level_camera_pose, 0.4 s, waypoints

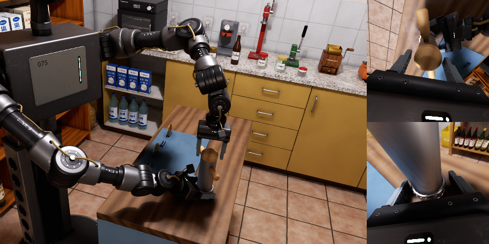R 156 805 934, 80 41 45, 49 0 -87, 92. L 156 650 933, -1 100 0, -99 -1 11, 73. Camera 825, 5 49 87, 100 -9 0
R539701484580541545549500413092 L539663483499600500401499511073

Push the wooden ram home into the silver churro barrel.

R532700479579541545549500413092 L539655484500600500401500511090
